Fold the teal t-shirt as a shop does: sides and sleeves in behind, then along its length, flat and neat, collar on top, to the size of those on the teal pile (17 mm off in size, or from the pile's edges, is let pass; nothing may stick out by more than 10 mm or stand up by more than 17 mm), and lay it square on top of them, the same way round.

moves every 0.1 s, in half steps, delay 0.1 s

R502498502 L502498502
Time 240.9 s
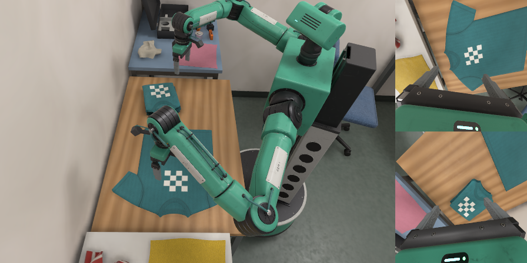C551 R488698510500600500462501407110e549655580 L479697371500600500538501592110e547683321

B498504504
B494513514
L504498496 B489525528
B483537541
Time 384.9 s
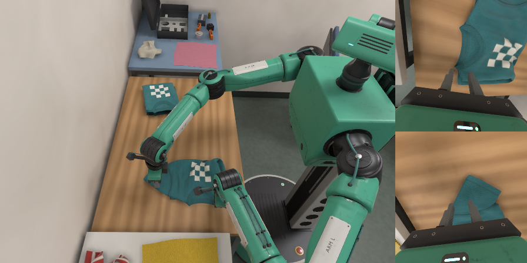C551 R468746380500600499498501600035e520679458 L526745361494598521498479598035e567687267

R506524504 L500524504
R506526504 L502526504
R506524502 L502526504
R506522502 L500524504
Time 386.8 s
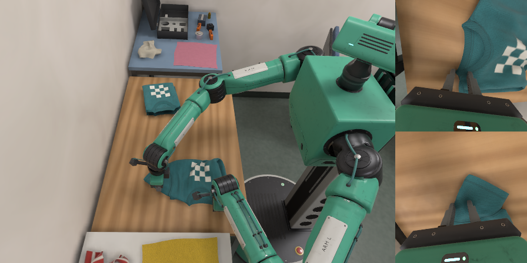C551 R470755380500600500498500600030e522684457 L525754362494598521498479598029e567691268

R502502504500500500495 L502498502500500500496
L502500502
R502502504498500500494 L502500502498500500495
R502502506
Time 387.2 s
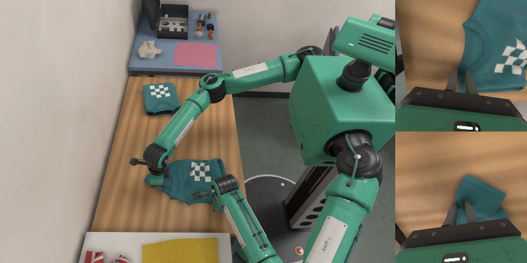C551 R470755381500600500498500600020e522683457 L525754362494598521498479598019e567691268

hold
hold
R502502504500500500496 L502498502500500500495
hold
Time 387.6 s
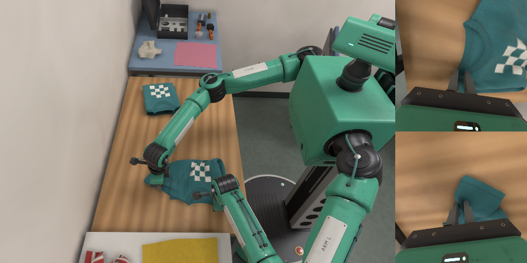C551 R470755381500600499498501600014e521684458 L525754362494598520498480598014e567691268

R502502504500500500497 L500498502500500500497
hold
R502502504 L500498502500500500507
hold
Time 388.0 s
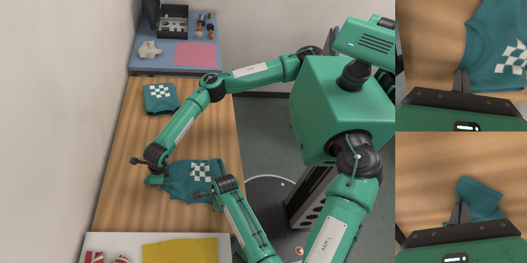C551 R470755381500600499498501600005e521684458 L525754362495598520498480598000e567691268

L502500502
R502502504
hold
R502502504500500500495 L502498500500500500495
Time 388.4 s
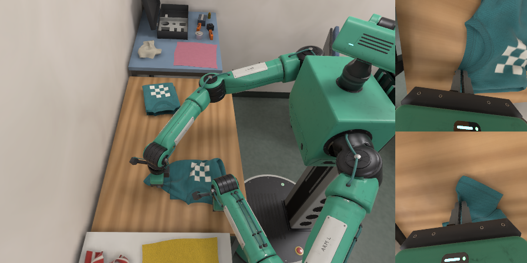C551 R470755381500600499498501600005e521684458 L525755362495598520498480598005e567691268

hold
R502502506
hold
hold
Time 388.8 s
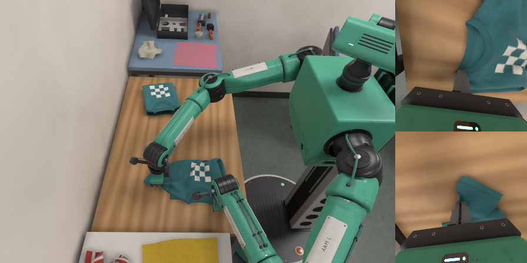C551 R470755381500600499498501600003e521684458 L525754362495598520498479598000e567691268

hold
hold
R502498504 L502494504
R502494504 L502486504
R502488504 L500480504
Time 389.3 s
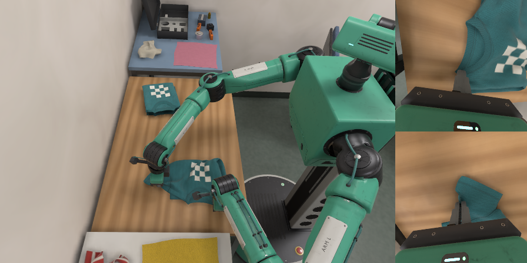C551 R470755382500600499498501600003e521684459 L525754362495598520498479598000e567691268

R504482504 L500474504
R504480504 L502472504
R502478506 L502470506
R500478506 L502470506
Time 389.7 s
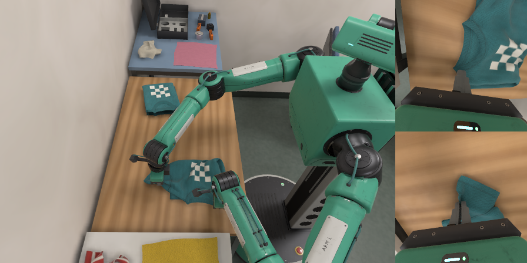C551 R470752382500600500498500600003e521682460 L525749363495598520498479598000e566689268

R500480504 L502472506
R502484504 L502478504
R502488504 L502484504
R502492504 L502490502
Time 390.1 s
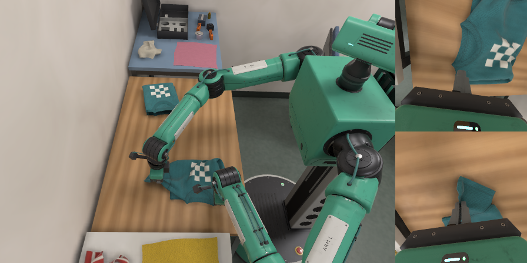C551 R470748383500600499498501600003e520680461 L525744364495598521498479598000e565688268

hold
hold
hold
L500502500498500500510
L502508496498500500518
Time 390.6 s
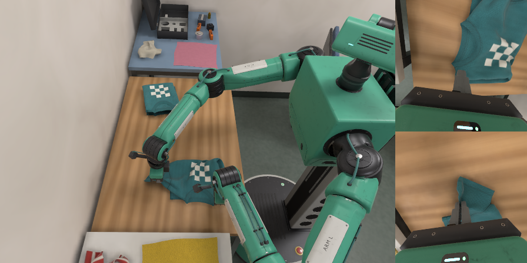C551 R470748383500600499498501600003e520680461 L525743364495598521498479598000e565687268

L502514492498500500500
L502518490496500500510
L502520492
L502520496496500500500
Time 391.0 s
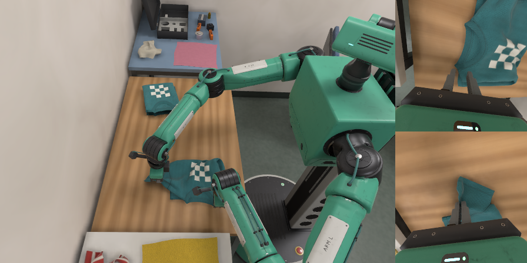C551 R470748383500600500498500600003e520680461 L525747362495598518498482598028e566688268

L502522498
L502524502
L502522502
L502520502
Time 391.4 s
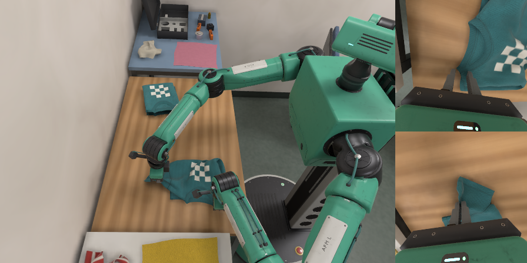C551 R470748383500600499498501600003e520680461 L525752361495598517498483598028e566690268

L502516502
L502512502
L502506502
hold
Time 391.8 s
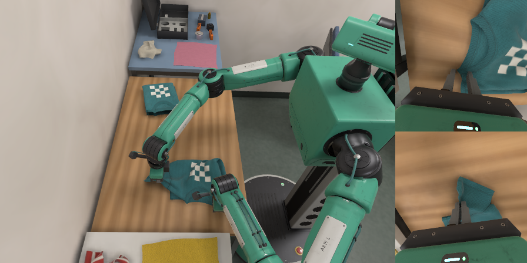C551 R470748383500600499498501600003e520680461 L525755361495598517498483599028e567692269

hold
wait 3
L502500502502500502495
L502500504504500502490
L502500504506500500500
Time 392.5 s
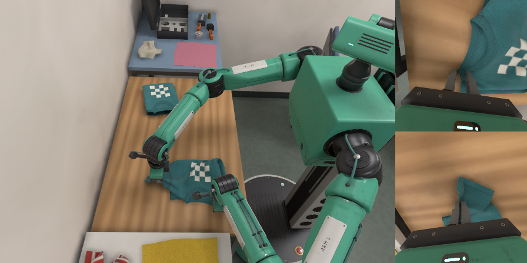C551 R470748383500600499498501600003e520680461 L525755361495598517498482598023e567692269

L502500506506500500495
L500500508508500500500
L500498508510500500496
L502500508514500500500
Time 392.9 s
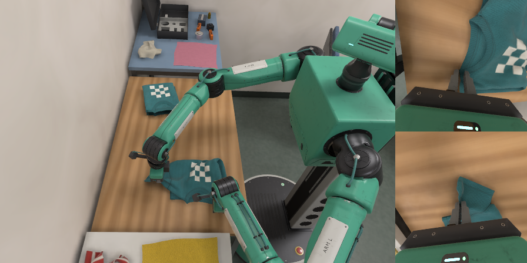C551 R470748383500600500498500600003e520680461 L525755362495597523498477597010e569692268

L502498508516500501497e516494489
L502500508514500502500
L500498508510500502495
L500500506
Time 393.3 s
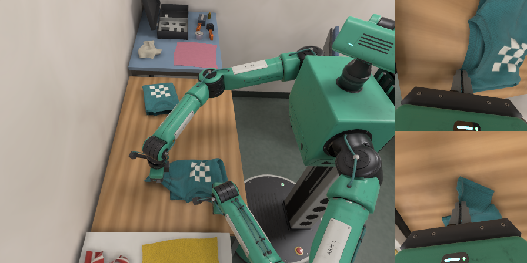C551 R470748383500600500498500600003e520680461 L525755363494594532498467595000e572691265

L500500506502500500500
hold
hold
hold
L502494502
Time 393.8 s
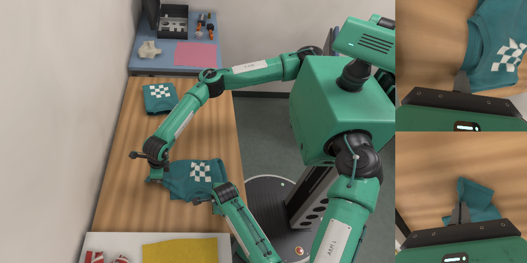C551 R470748383500600499498500600003e520680461 L525755363494594534498466594000e572691265

L502488502498500500500
L502480504496500500500
L502476504494500500500
L502472504494500500500
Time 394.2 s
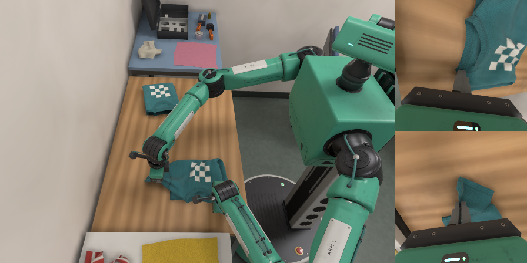C551 R470748383500600500498500600003e520680461 L525753364494594532498468595000e572691265

L502470504494500500500
L502470504
L502474504496500500500
L502478504496500500500
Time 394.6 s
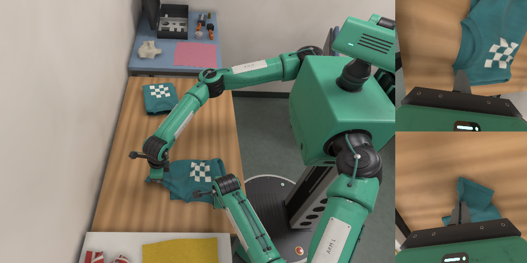C551 R470748383500600499498501600003e520680461 L525747364494595529498471596000e569689266

L502484504496500500500
L502490504
hold
hold
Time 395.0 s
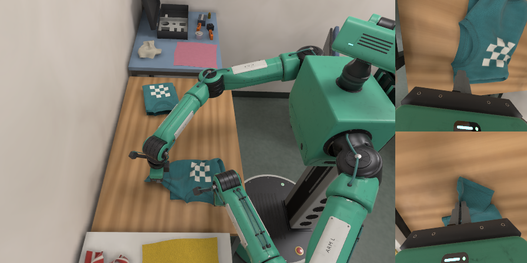C551 R470748383500600499498501600003e520680461 L525744365494596527498473596000e568688267

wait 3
R502490504 L502494498500500500510
R502482506 L502490492500502500500
R504472508 L502486488500504502500
R504466510 L502482486500506502518
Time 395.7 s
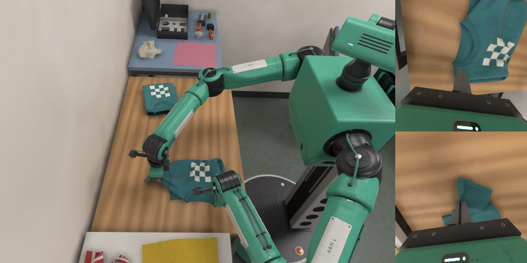C551 R470746384500600499498501600003e520679462 L525743363495596527499472596000e568687266

R502462514 L501480484500506502500
R503460516 L501480484498506502514
R505462518 L502480486498506502500
R505462518 L500480486500506502505
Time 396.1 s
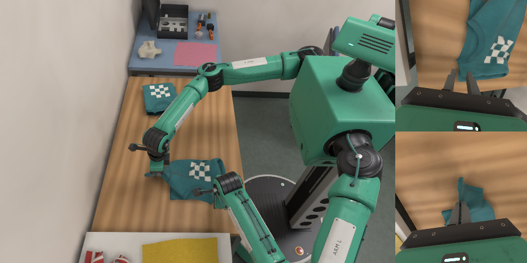C551 R470738386500600500498500600003e519676466 L525740360494596527504473596026e571685264

R505464522 L500482488500506502500
R505468522498500500500 L498482490500506502503
R505470524496498500500 L498484492
R505470526496500498500 L498484492500504502503
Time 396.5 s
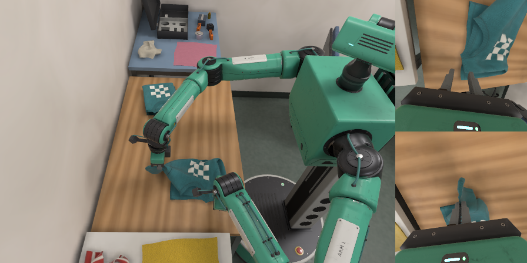C551 R471732390500600499498501600003e518672471 L524736357494596528508473596034e573682262

R507470528494500498500 L498484492500506502500
R507472530494500500500 L498484492500506502504
R505474532494500500500 L498486494
R505474534 L496488496498504500500
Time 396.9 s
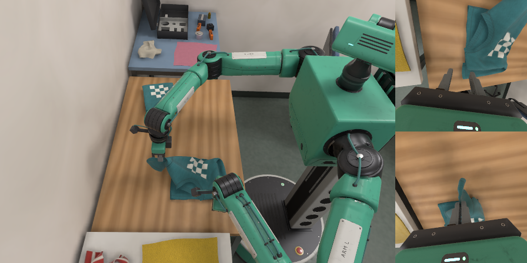C551 R472726396500600495498505600003e518670479 L524733355494596528512472595041e574681261

R505476534496500500500 L496488496498504500500
R505480532496500500500 L498490498500504502504
R505484528496500500500 L498492498500504502500
R505488522 L500494500
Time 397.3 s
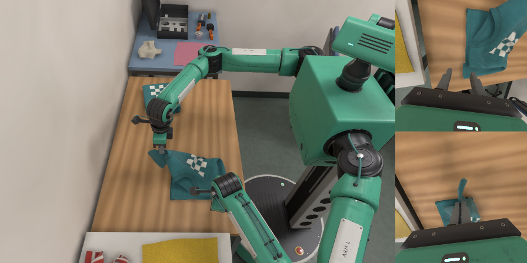C551 R472722402500600492498508600003e519669487 L523731354494596528514473595045e574680260

L500494500
hold
R502498502
R502498502498500500500
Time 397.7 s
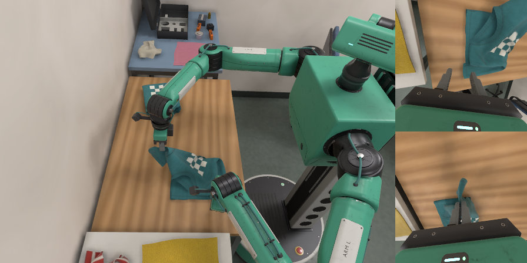C551 R473721404500600492498508600003e519669490 L522730354494596528515473595045e574679260

hold
hold
hold
hold
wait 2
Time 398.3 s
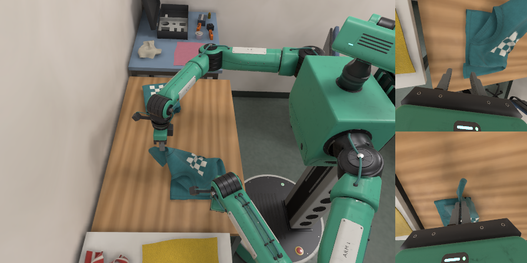C551 R473721404500600491498509600003e519669490 L522731354494596528515473595045e574679260

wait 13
L494500504498506502500
L488500506498514504500
L480500511496520506500
L474500513496524508497e471498517
L470500513494528510500
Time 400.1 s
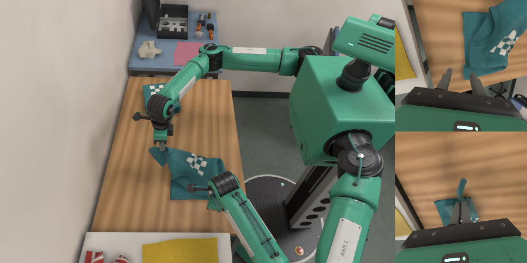C551 R473721404500600491498509600003e519669490 L520731355494596527524475594045e572680262

L468500513494530510500
L468504513494532510500
L468504513494532510500
L468504513494530510500
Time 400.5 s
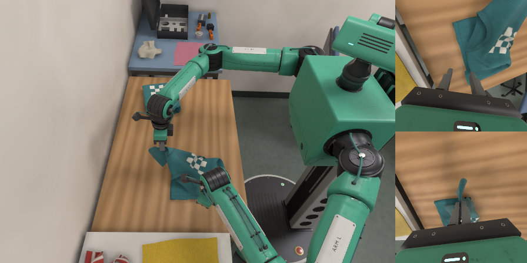C551 R473721404500600491498509600003e519669490 L513732357494597525545481587042e566680266

L468504513494530510497
L470506513492532510497
L472506513492532510500
L472508513494532510500
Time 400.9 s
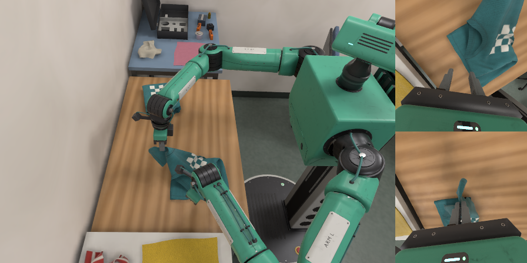C551 R473721404500600491498509600003e519669490 L506733359492597522565488575039e560681270

L472508513496532508500
L474510513496532506500
L476512513496532504500
L476514513496532502500
